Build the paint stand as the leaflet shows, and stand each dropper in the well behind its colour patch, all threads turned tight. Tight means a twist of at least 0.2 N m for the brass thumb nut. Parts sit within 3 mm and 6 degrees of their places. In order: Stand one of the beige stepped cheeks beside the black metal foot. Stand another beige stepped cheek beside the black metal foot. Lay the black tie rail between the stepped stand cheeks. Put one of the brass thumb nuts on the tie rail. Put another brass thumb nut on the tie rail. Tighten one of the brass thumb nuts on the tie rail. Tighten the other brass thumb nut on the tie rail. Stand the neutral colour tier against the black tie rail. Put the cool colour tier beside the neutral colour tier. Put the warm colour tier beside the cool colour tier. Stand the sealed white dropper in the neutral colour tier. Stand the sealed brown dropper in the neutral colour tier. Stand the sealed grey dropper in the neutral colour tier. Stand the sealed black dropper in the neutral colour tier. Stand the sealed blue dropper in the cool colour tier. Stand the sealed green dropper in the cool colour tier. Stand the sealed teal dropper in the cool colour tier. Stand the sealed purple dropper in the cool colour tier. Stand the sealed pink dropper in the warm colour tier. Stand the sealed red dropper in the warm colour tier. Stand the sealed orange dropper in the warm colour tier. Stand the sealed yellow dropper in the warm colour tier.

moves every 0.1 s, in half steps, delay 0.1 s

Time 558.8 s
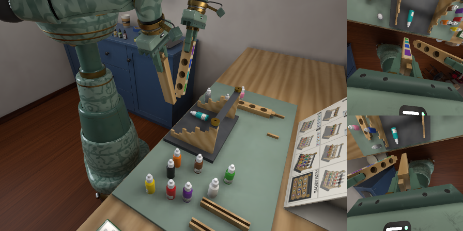C539 R493568398516595526450530419021e413517371 L514568434483595474450469419022e503516518

B437492500
B442493500
B451494500
B459495499
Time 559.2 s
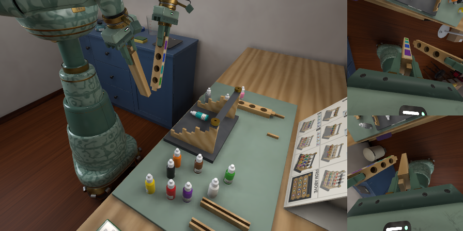C539 R468567409516595526450530419021e389517382 L489568445483595474450469419022e479516529

B471497499
B484498500
hold
hold
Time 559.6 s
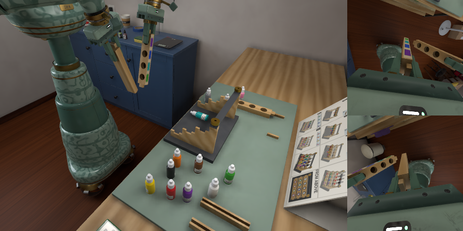C539 R456567415516595525450530419021e377517387 L477567450483595474450469419022e467516534

hold
hold
hold
R503484497504508493500 L509484511492490498500
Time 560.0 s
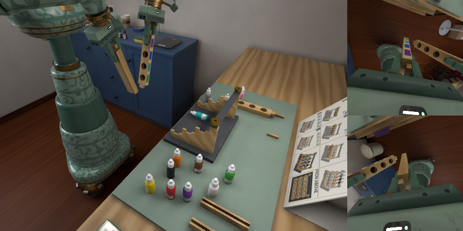C539 R457568414516595526450530419021e377517387 L478568450483595474450469419022e467516534

R511470491507516485500 L527472521484478497500
R515454486511524478500 L542458534474468496500
R515442484513530473500 L550446543468460494500
R518436483516532469500 L552440548467458492500
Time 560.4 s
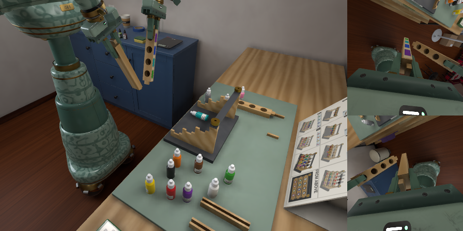C539 R459562412527592528445538426021e372517385 L483563454489592462461461417022e467516544

R519434481516534469500 L555438546466456494500
R522434477516534469500 L555440544466456494500
R522434477514534469500 L559440548464456493500
R520432477515534467500 L558438549465456491500
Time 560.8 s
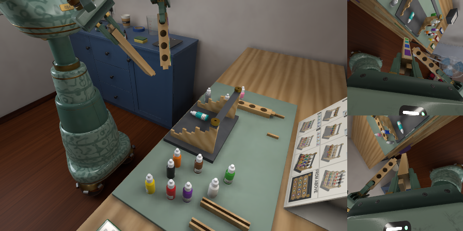C539 R463549408553580527440558445021e364518381 L495550463509580441485443419022e465515563

R517430478515534467500 L557438551465456491500
R518432476516534469500 L555438551467456492500
R518434476516534469500 L557438551466456494500e467506546
R518432474516534467500 L559438552464456493500
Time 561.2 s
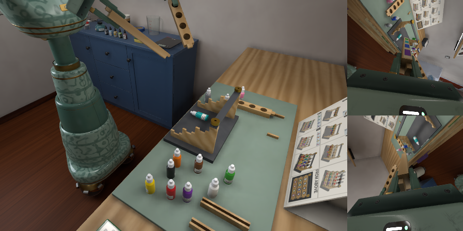C539 R467535403575563518444576467021e357521381 L507538474534563430505425435022e459513578

R517432474515534467500 L559438554465456491500
R514432475514534469500 L559436554465456491500
R513436477513532471500 L557438553467456492500
R513446479512526474500 L550446549471462493500
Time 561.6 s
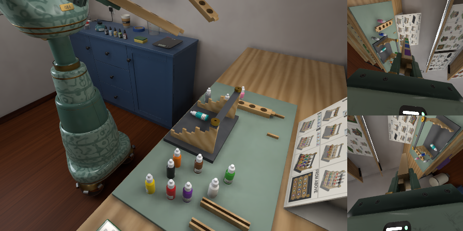C539 R471521397590543503457590489021e356526385 L520525485559543432519411459022e452517584

R510456482508522480500 L540456540475468494500
R506466487507518485500 L529468528482476497500
R503476490505512489500 L519480520489484496500
R502488494502506492500 L509490511494492498500
